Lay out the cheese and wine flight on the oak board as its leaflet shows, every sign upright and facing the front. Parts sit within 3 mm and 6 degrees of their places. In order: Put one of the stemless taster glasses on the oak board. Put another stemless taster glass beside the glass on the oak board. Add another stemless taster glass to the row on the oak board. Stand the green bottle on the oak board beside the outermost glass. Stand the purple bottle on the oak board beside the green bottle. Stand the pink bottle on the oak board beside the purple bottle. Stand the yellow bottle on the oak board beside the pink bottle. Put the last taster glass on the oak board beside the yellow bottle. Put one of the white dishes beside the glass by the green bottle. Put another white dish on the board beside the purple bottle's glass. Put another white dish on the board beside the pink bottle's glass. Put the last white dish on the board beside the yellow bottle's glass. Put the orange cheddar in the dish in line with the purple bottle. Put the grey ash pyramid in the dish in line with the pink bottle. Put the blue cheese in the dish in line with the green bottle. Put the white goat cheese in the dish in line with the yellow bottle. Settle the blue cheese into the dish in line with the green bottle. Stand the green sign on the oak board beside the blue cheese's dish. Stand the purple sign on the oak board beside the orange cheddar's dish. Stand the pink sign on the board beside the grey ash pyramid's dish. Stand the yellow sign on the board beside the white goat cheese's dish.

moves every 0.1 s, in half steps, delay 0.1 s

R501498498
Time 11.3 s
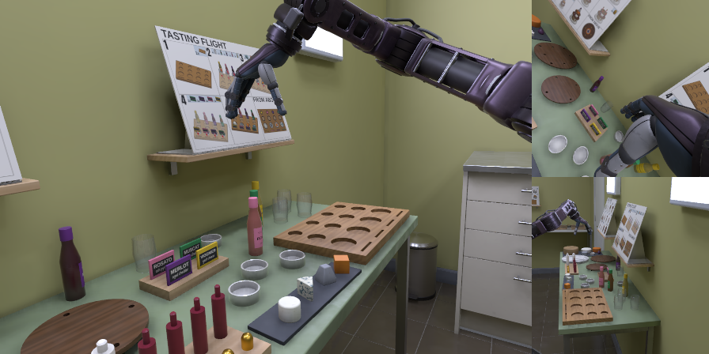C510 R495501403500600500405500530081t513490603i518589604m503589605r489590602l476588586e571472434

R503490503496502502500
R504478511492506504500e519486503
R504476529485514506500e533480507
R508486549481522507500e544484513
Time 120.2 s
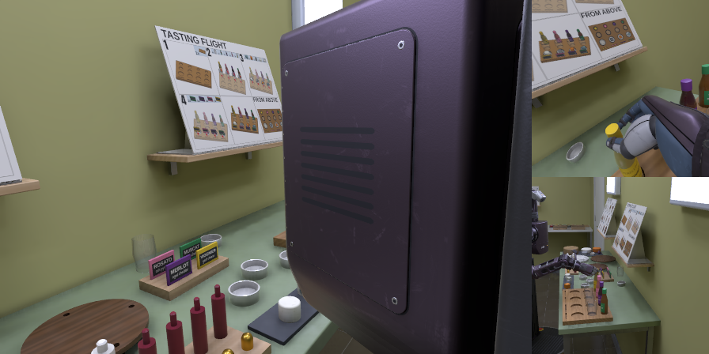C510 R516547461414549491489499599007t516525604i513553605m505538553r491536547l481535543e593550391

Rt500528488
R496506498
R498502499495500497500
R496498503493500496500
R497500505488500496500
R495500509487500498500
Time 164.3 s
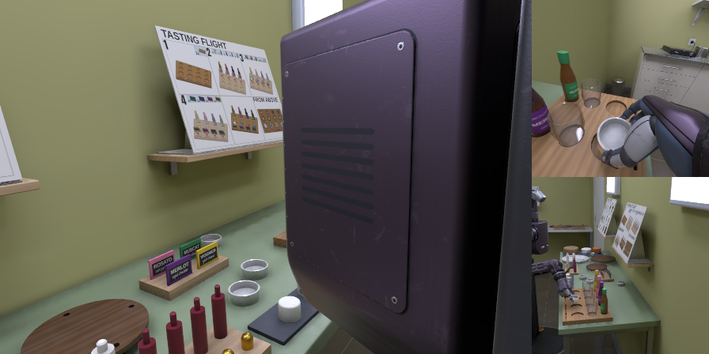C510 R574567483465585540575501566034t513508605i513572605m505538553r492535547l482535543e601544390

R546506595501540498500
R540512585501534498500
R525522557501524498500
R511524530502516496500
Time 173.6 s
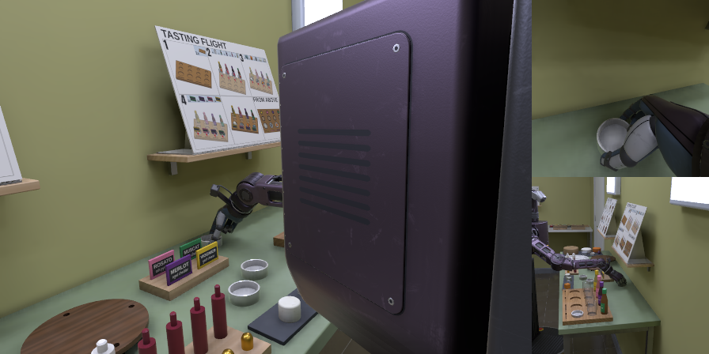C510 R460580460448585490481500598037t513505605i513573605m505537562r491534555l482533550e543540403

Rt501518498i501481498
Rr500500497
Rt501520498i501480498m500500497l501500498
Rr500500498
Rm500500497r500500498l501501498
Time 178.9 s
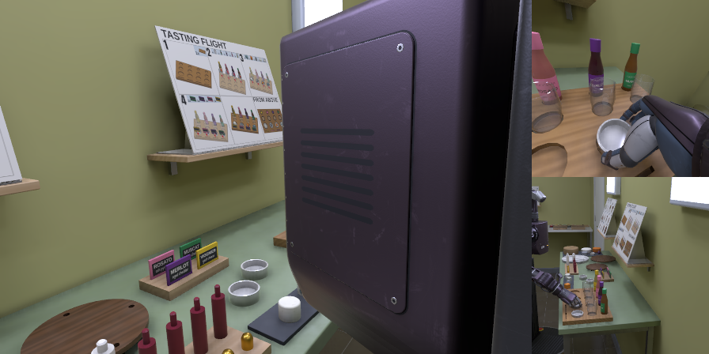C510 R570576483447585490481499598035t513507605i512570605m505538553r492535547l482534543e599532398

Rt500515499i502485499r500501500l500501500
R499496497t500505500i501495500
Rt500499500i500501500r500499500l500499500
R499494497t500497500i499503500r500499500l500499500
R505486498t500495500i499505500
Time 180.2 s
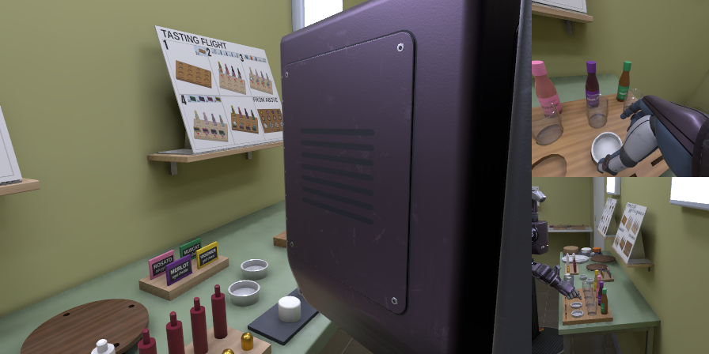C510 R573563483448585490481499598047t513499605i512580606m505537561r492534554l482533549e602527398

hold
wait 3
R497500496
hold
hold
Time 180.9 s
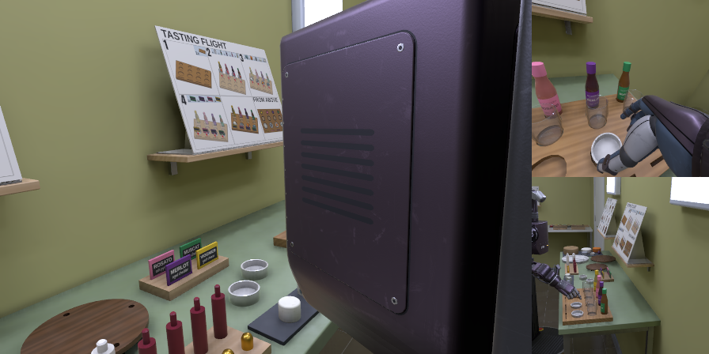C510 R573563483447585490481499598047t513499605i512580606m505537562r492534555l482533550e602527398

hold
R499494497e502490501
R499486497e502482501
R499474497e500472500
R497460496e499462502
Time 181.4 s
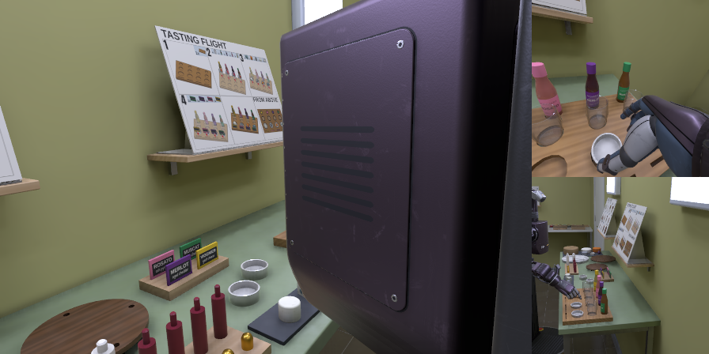C510 R573562483447585490481499598047t513499605i512580606m505537562r492534555l482533550e602524398

R497448496e500454500
R497440496e502450501
R499448497e499454502
R499454497e497456501
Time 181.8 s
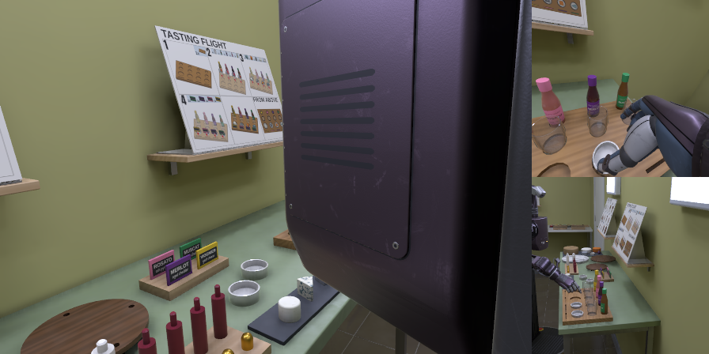C510 R573552483448585490481499598047t513499605i512580606m505537562r492534555l482533550e603515398

R499454497e497454501
R499450497e497452501
R499448497e499450502
R497452496e499454502
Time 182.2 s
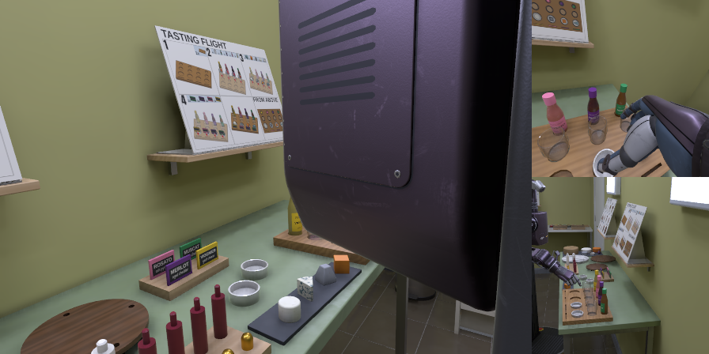C510 R573543483447585490481499598047t513499605i512580606m505537562r492534555l482533550e603505398

R497456496e499456502
R499454497e497456501
R499452497e497454501
R499450497e497452501
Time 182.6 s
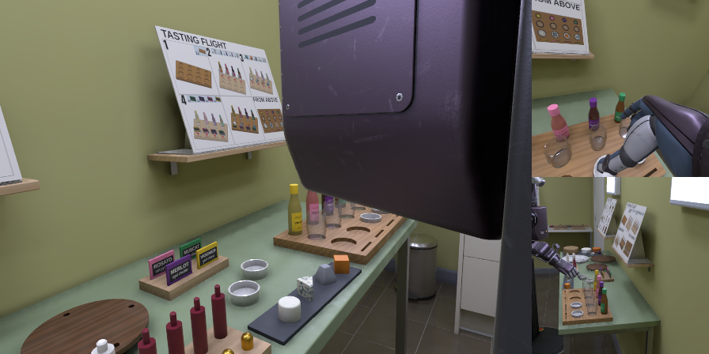C510 R573533483447585490481499598047t513499605i512580606m505537562r492534555l482533550e603496398

R497452496e497452501
R497456496e497454501
R497468496e497462501
R499482497
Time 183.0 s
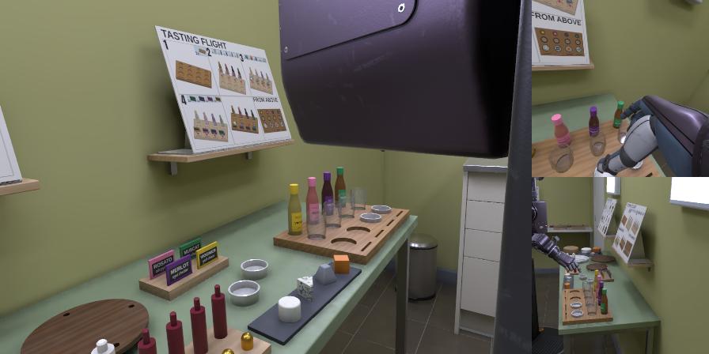C510 R573525483447585490481499598047t513499605i512580606m505537562r492534555l482533550e602487398

hold
hold
hold
hold
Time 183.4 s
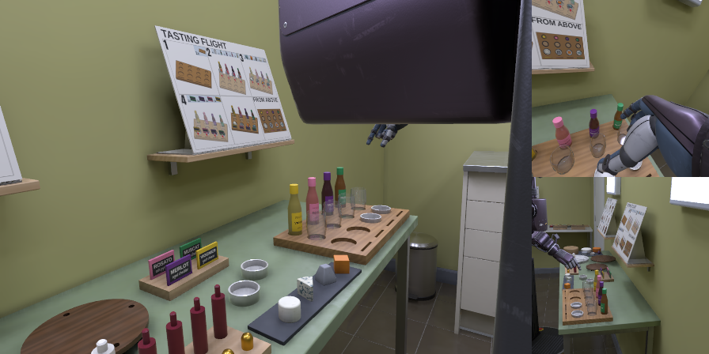C510 R573524483447585490481499598047t513499605i512580606m505537562r492534555l482533550e602487398

R481504484t499498500i500502500
R463514468
R443528449
R427536436500500500500
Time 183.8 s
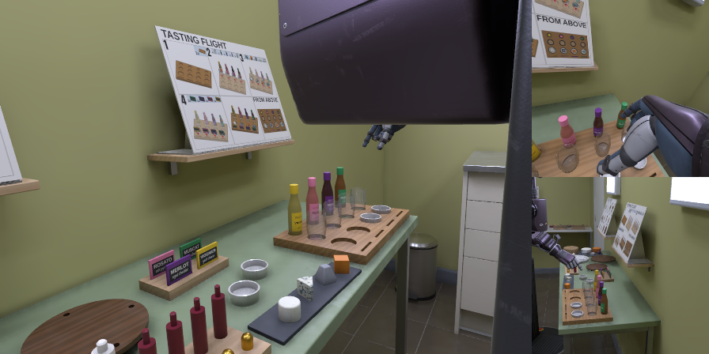C510 R567527478448585491481499598050t512497605i512582606m505537562r492534555l482533550e607488394

R419542430
R417542429
R417544429
R419544430
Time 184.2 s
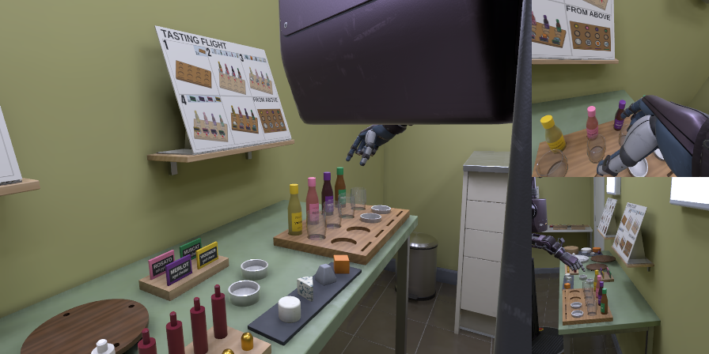C510 R551535465448585491481499598050t512497605i512582606m505537562r492534555l482533550e613489389

R419544430
R417544429
R416544431
R416544431
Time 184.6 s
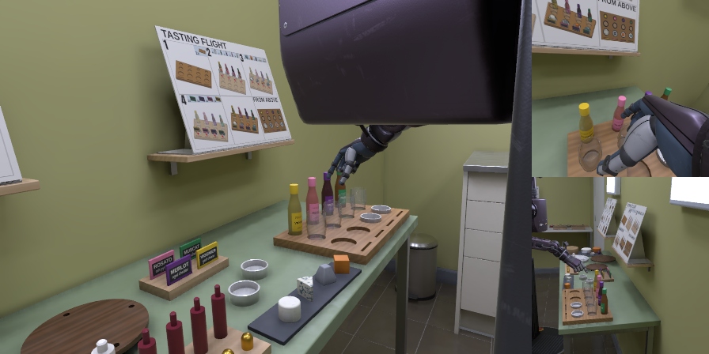C510 R536544452448585491481499598050t512497605i512582606m505537562r492534555l482533550e611494388

R418544431
R420544432
R418544431
R419544430e455564486
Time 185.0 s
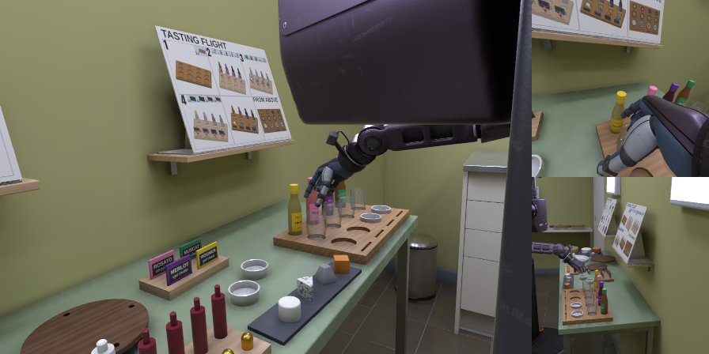C510 R520553438448585490481499598050t512497605i512582606m505537562r492534555l482533550e605507385

R419544430
R418546431
R420548432
R424548437
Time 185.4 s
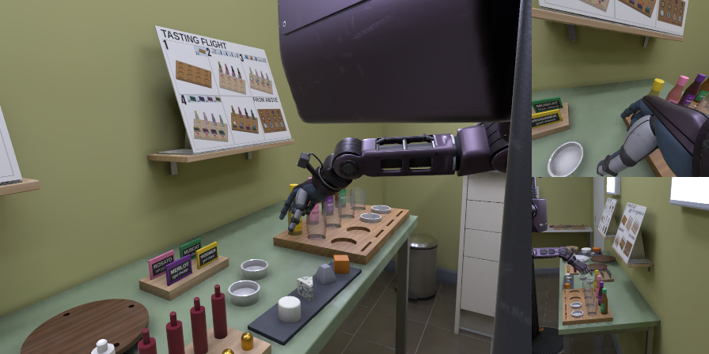C510 R504562425448585490481499598050t512497605i512582606m505537562r492534555l482533550e594520381

R438546446499500497500
R453542460
R472540477
R483538489
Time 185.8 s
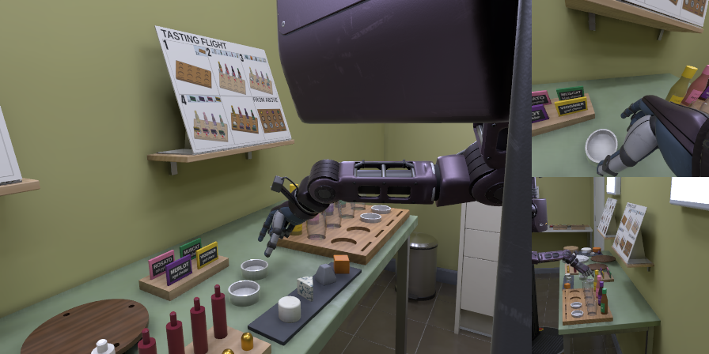C510 R494571417449585490481500598050t512497605i512582606m505537562r492534555l482533550e585529376

R493524496
R496510498
hold
hold
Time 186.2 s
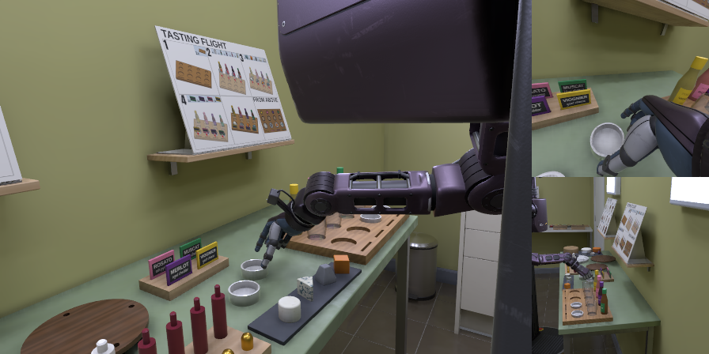C510 R493574417448585490481500598050t512497605i512582606m505537562r492534555l482533550e584530375

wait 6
R499500502
hold
hold
hold
R491512495e494502499
R484524496501502503500e484508496
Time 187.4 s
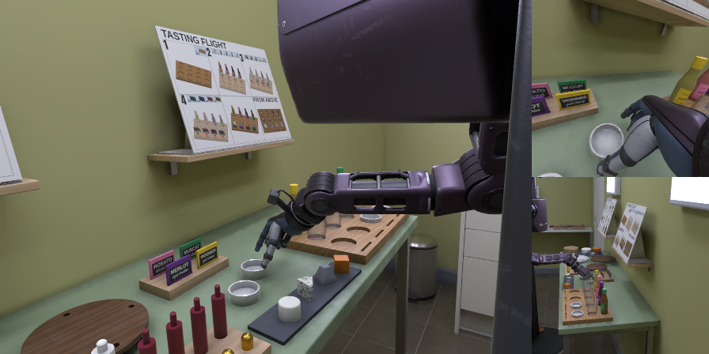C510 R493575417448585490481500598050t512497605i512582606m505537562r492534555l482533550e583530375

R482528495e481512493
R484522496
R491514495
hold
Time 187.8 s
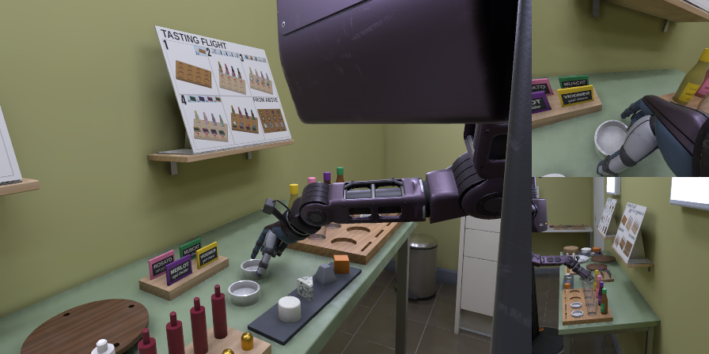C510 R490579416447584491482500598050t512497605i512582606m505537562r492534555l482533550e580532374

hold
hold
Rt500505500i500496500
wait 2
Rt500504500i500497500
Rt500504500i500497500
Rt500504500i500497500
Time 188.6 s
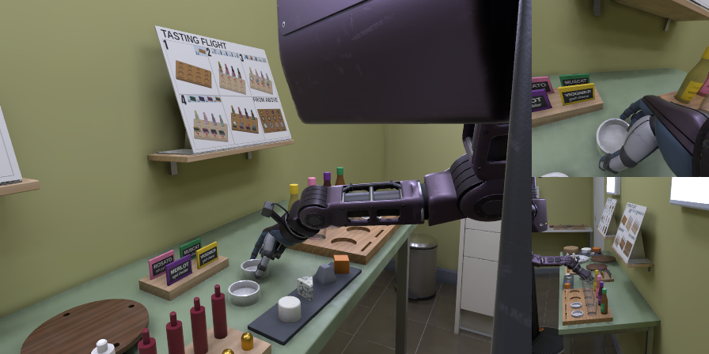C510 R490580416447585491482500598040t512504605i512575606m505537562r492534555l482533550e580532373

Rt500504500i500497500
Ri500497500
Rt501500500i500497500
Rt500502500i500498500
Rt501510500i501491500m500500498r500500498l501500499
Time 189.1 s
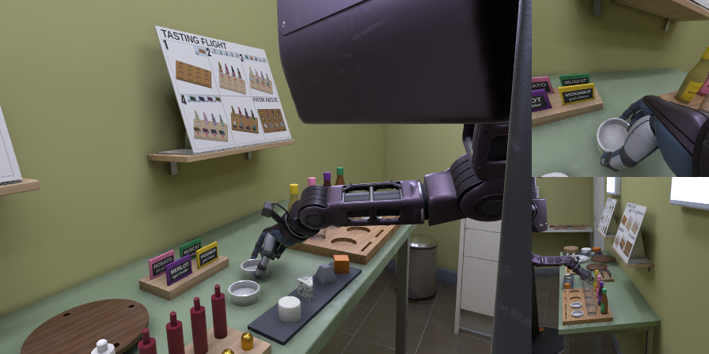C510 R490580416447585491482500598038t513505605i512573606m505537562r492534555l482533550e580532373

Rt500518499i501485499m500500497l501500498
Rt501518499i502483499r500500497
Rt500519498i501482498m500500497l501500498
Rt501519498m500500497r500500498l500500498
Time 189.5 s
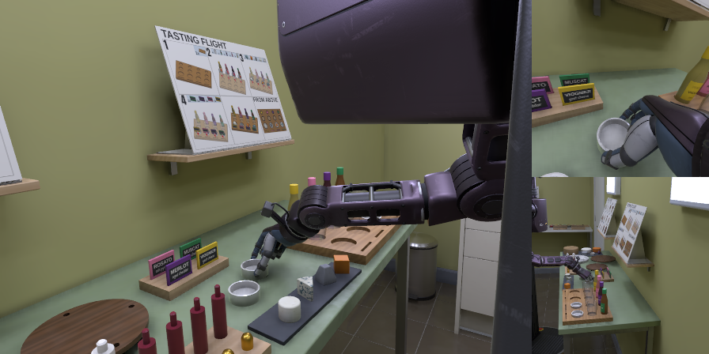C510 R490580416447585491482500598035t513507605i513572606m505537559r492534553l483533548e580532373

Ri501482498r500500498
Rm500500497r500500498l500500498
R498496499
R500486500m500500498r500500498l500501498
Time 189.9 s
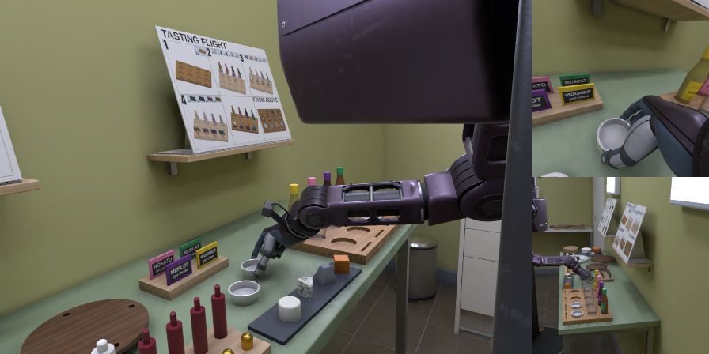C510 R490579416447585491482500598035t513508605i512572605m505537555r492534550l482533545e580532374

R506476501500502500500m500500498r500500498
R527468509501508498500
R553464516500514500500
R579468526500520500500m500501499r500501499l500501499
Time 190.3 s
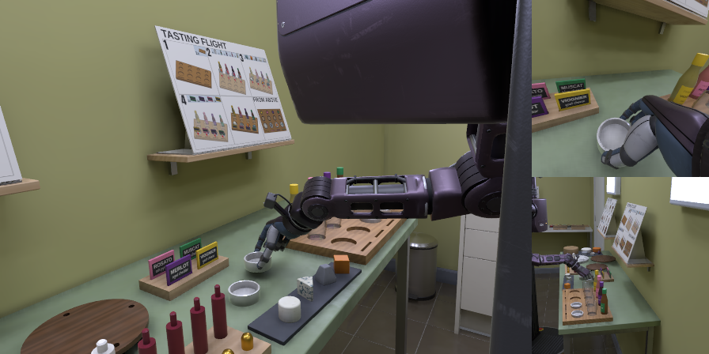C510 R495574418447585493486499599035t513508605i513572605m505537554r492534549l482534544e585530374

R596474531500524500500
R604482535500526500500e571468489
R605486536500528500500e570464491
R606490538500528500500r499501499
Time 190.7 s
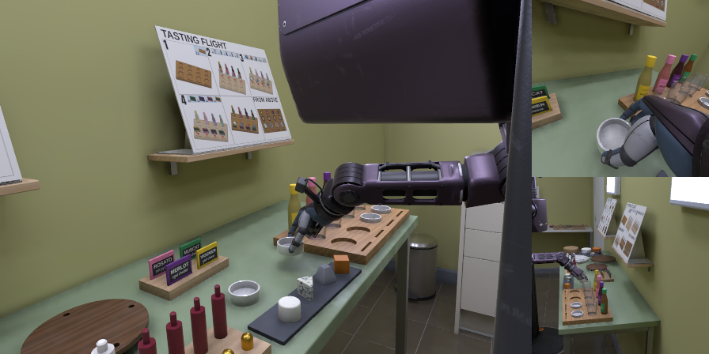C510 R515570425447585502504500600035t513508605i513572605m505538553r492534548l482535543e599524372

R603490539500526500500
R603490545501526498500
R598490550501526498500
R594490559501526498500
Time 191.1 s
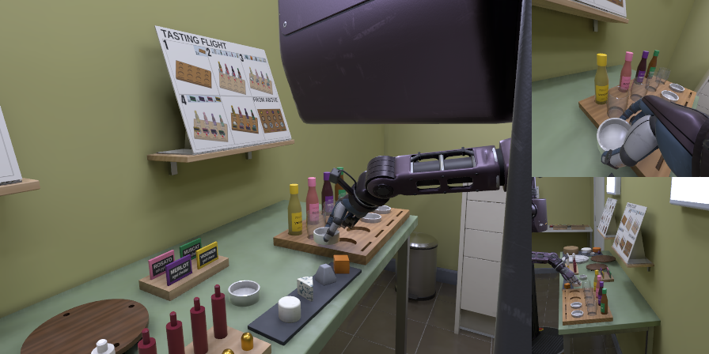C510 R536568435448585512521500598035t513508605i513572605m505538553r491535547l482535543e609518370

R586490569500526500500e524464514
R575490583500518500500e511464530
R561492592
R546500591
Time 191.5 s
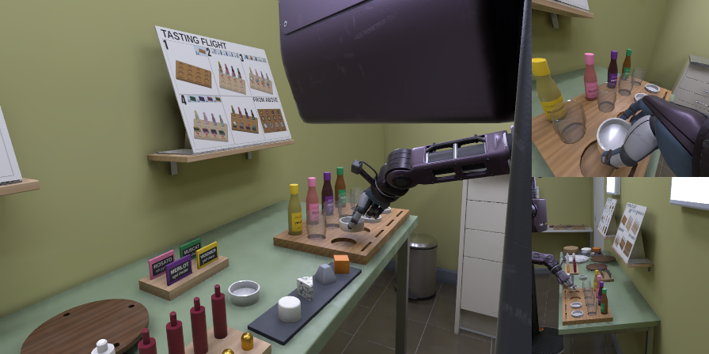C510 R551567450449584518533500594035t513508605i513572605m505538553r491535547l482535543e612511374

R534512578
R521522551
R511530526
R502522505
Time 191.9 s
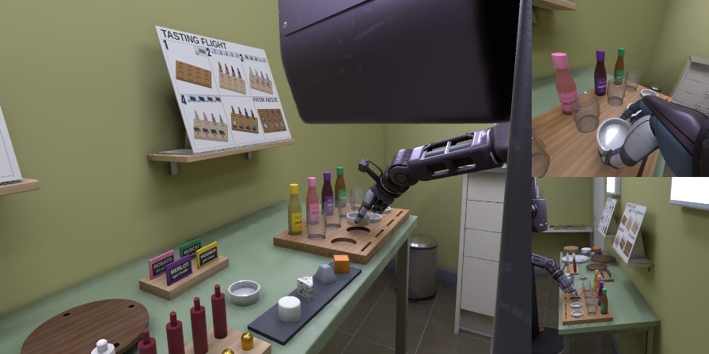C510 R556570462449584518533500594035t513508605i513572605m505538553r491535547l482535543e607511379

hold
hold
hold
hold
hold
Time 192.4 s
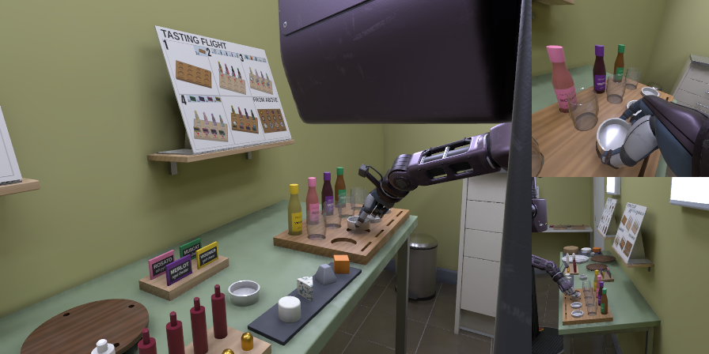C510 R556572462450585518533500594035t513508605i513572605m505538553r491535547l482535543e606512379

hold
R499504497498500499500
R499508497
R499510497
R498508499
R498508499
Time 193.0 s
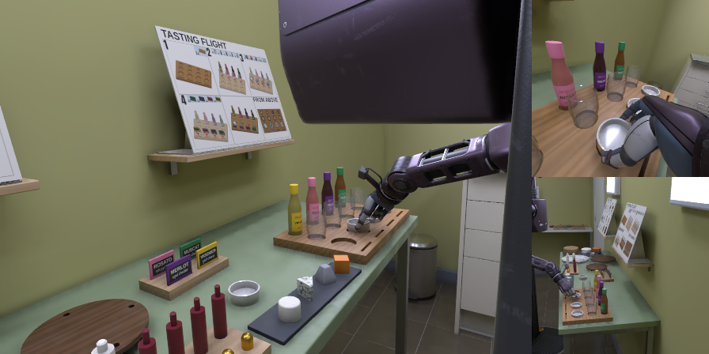C510 R556574462450585517533500594035t513508605i513572605m505538553r491535547l482535543e606513379

R498508499
R499510497
R499510497
hold
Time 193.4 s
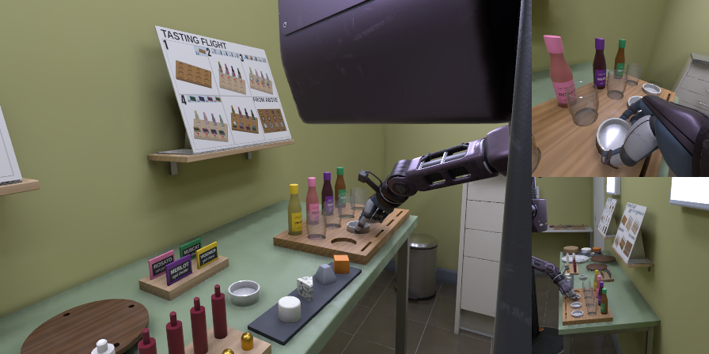C510 R557576462450585517533500594035t513508605i513572605m505538553r491535547l482535543e605514379

hold
hold
Rt500509499i501491500
Rt499500500i500499500
Rt500498500i500502500
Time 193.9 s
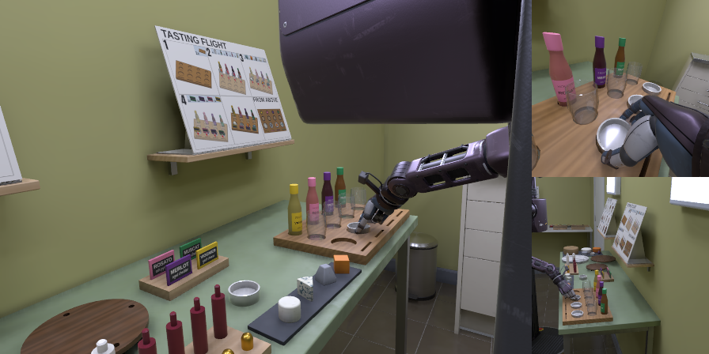C510 R556576462450585517533500594036t512507605i513573605m505538553r491535547l482535543e605514379

R499494497t500496500i500504500
R507482495t500494500i500506500m500499502r500500501l500500501
R517466488t500494500i500506500m500499505r500498503l500499503
R513454475i500503500m500498506r500499505
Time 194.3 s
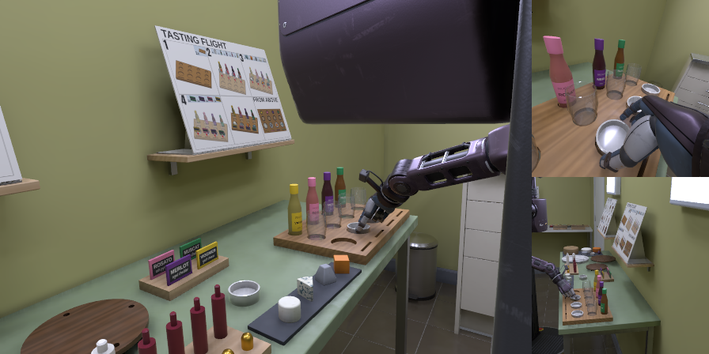C510 R558573461450585517533500594045t512501605i513579605m505537555r491535548l482535544e607512379

R500452460500498500500m500499506l501499504
R470460440500494500500m500500505r500500502l500500503
R445468423500492500500r500500502e523490480
R425480413500490500500
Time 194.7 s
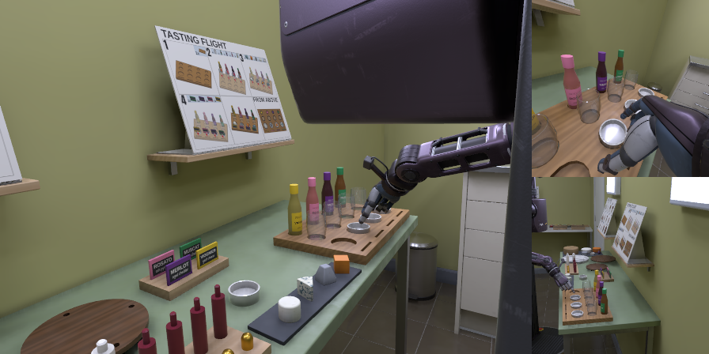C510 R554565451450585516530500595047t512499605i513580605m505536562r491534552l482534548e614508375

R417488411500490500500r500500502l500500501
R415496412497490501500r500500502
R415500412497490501500
R416504410500490500500
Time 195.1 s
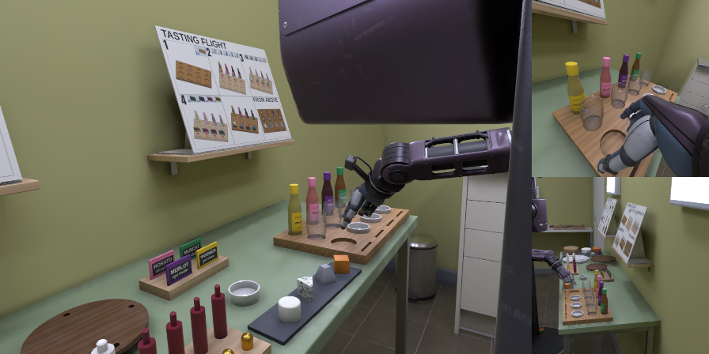C510 R538563433449585512524501597047t512499605i513580605m505536562r491534555l481534549e612514370

R413504411500490500500r500500501e465548476
R412504413500490500500e460548477
R411504414500488500500e452550476
R411506414500488500500e446554470
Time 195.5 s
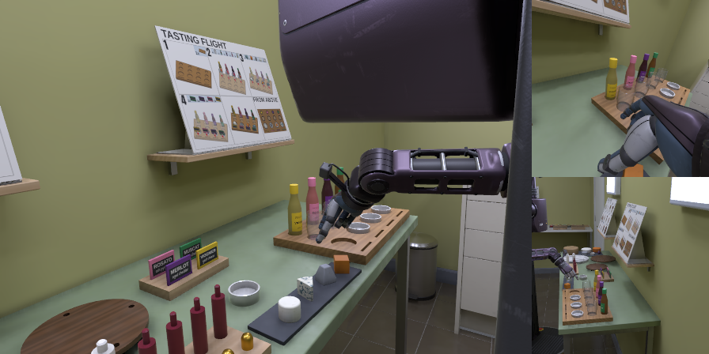C510 R521564416448585509518500598047t512499605i513580605m505536562r491534556l481534549e603525365

R410508416500490500500e439554469
R409512418500490500500e433552468
R409516422500490500500e429548468
R411524432499492502500e429542468
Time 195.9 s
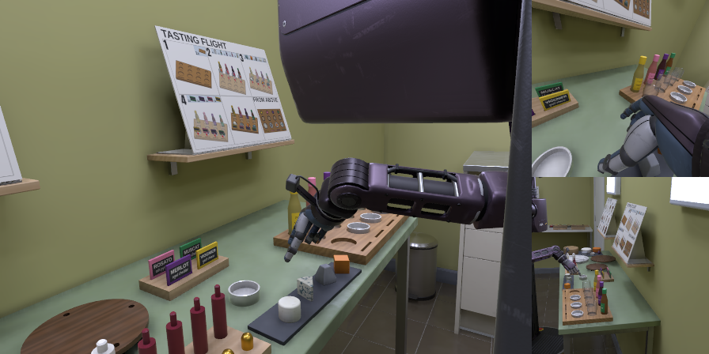C510 R502567398448585505510500599047t512499605i513580605m505536562r491534556l481534549e590535359

R416534444499494502500e430534469
R436538463500496500500
R456536480
R479524494
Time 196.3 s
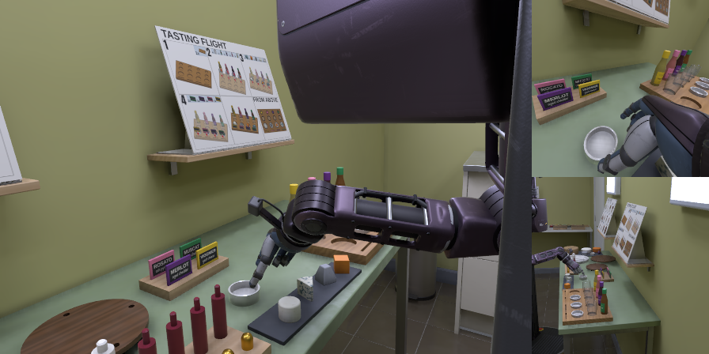C510 R491573392447585504508500600047t512499605i513580605m505536562r491534556l481534549e579540353

hold
hold
hold
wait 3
R491512500500498500500t500498500i500502500
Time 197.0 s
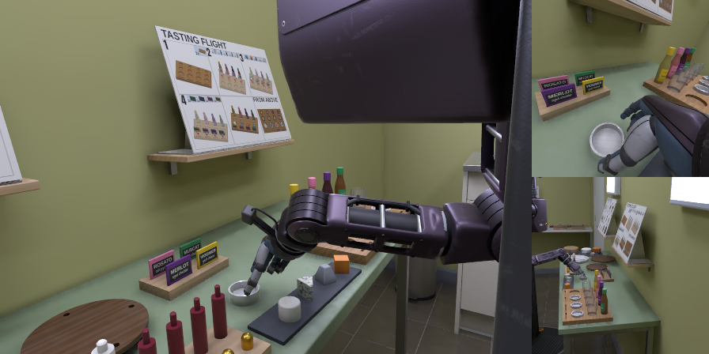C510 R490575392447585504508500600047t512499605i513580605m505536562r491534556l481534549e578541353

R484524501
R481528502
R484522501
R491512500
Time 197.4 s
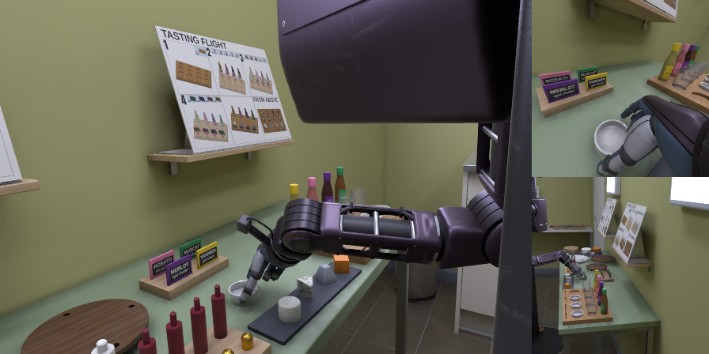C510 R487579392447585503507500600050t512497605i512582605m505536562r491534556l481534549e575541353

R496504498
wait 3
Rt500504500i500495500l501499501
hold
Rt500504500
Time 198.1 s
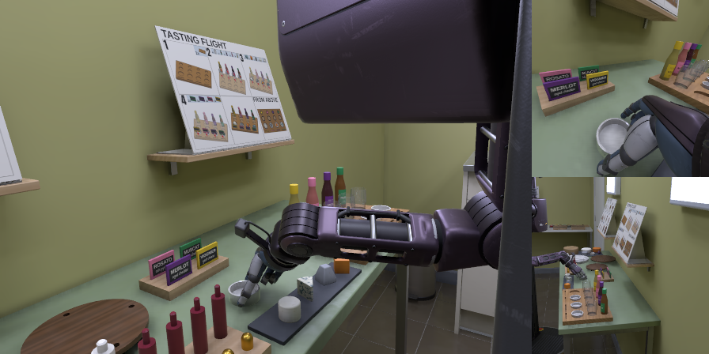C510 R487580392447585504507500600044t512500605i513577605m505536562r491534556l482533550e575541352

Rt500503500i500496500
Rt500503500i500496500
Rt500503500i500496500
Rt500503500i500496500
Rt500503500i500496500
Rt500503500i500496500
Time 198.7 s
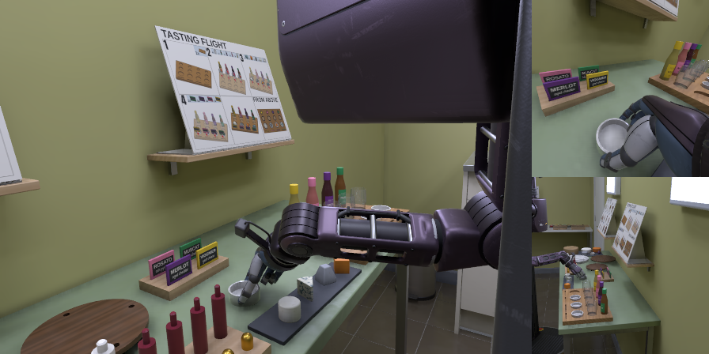C510 R487580392447585504507500600037t512505605i513571605m505536562r491534555l482533550e575541352

Rt500501500i500497500
Rt501508500i501491500m500500499r500500498l500500499
Rt501516499i501484498m500500497l500500498
Rt501518499i502482498r500500497l501500498
Rt501519498i502481497m500500497l501500498
Rt501520498m500500497r500500498l501500498
Rr500500498
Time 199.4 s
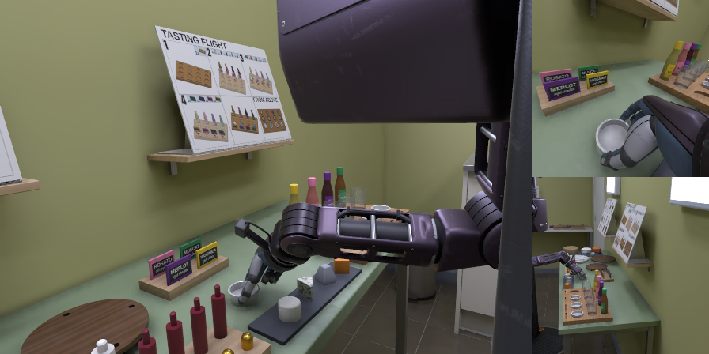C510 R487580392447585504507500600035t513506605i513570605m505537558r492534552l483533547e575541352

Rm500500497r500500498l500500498
R498498499
R498486499i501481497m500500497r500500498l500500498
R503472504
R520456517e522490523
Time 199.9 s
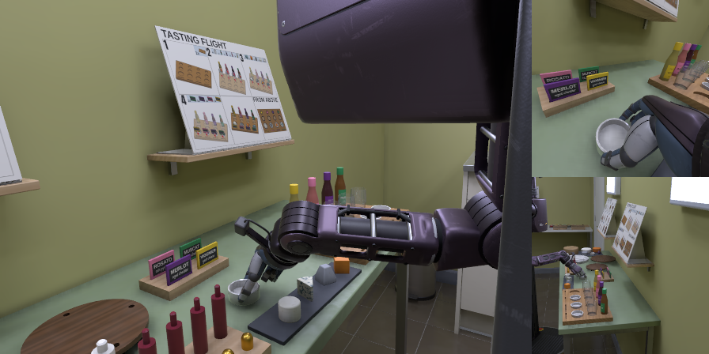C510 R487577392447585504507500600035t513506605i513570605m505537554r492533550l482533545e575541353

R541448534m500501499r500501498l500501499e543480535
R563452552e561470544
R577460564e574460544
R585470570e581452543
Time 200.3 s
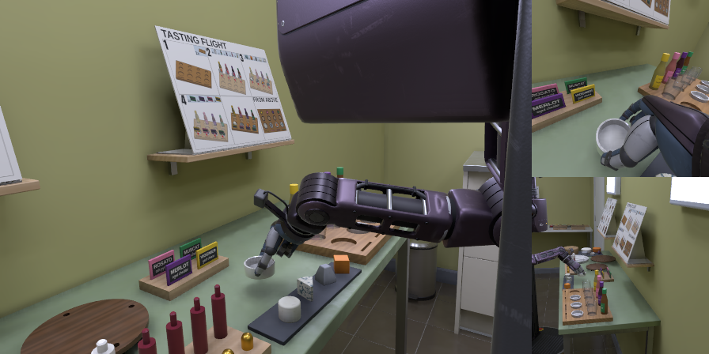C510 R498568401447585504507500600035t513506605i513570605m505537553r492534548l482534544e586536360

R588476574e582444542
R590482575e581438539
R591484578e577434534
R591490578e570432531
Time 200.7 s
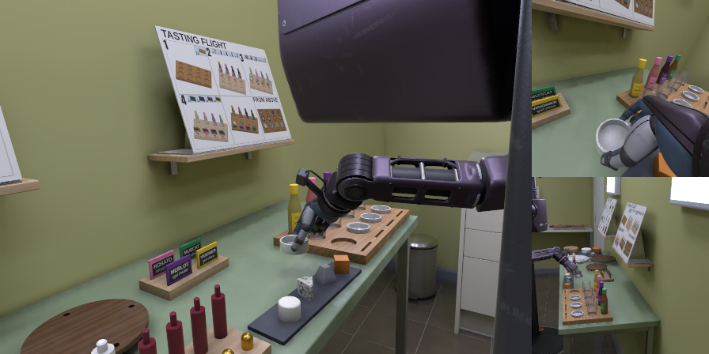C510 R516565416447585503507500600035t513506605i513570605m505537553r492534548l482534544e602524368

R588492578e562430529
R586498577e552432526
R584504578e540438523
R575516574e524456519
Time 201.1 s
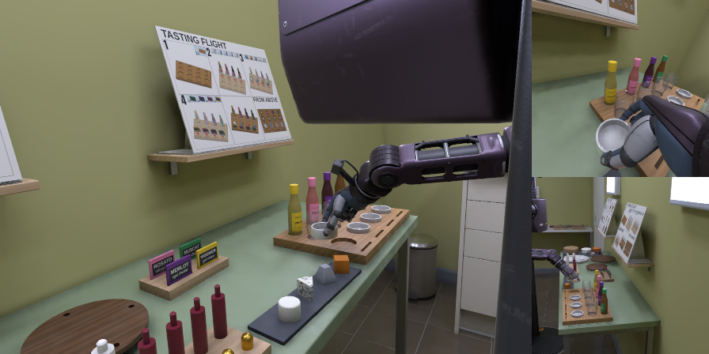C510 R533564432447585503507500600035t513506605i513570605m505537553r492534548l482534544e612512373

R563528566e510474516
R540538545e497496510
R519536525
R505524507
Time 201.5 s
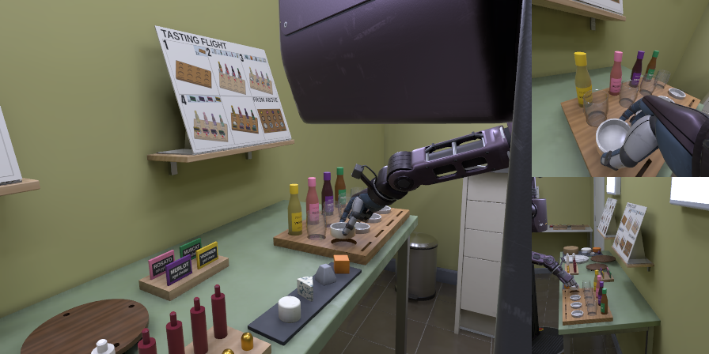C510 R543571442447585503507501600035t513506605i513570605m505537553r492534548l482534544e612509376

R500510500
hold
hold
R498498499
hold
